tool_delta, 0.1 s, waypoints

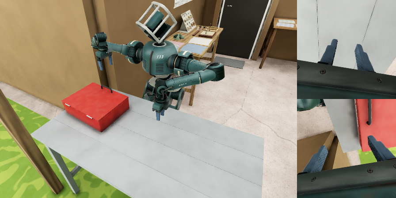R -323 568 1164, 0 100 0, -53 0 -85, 90. L 55 715 771, 0 100 1, 54 0 84, 40. Base. Camera 833, -1 60 80, 100 2 0

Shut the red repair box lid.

done
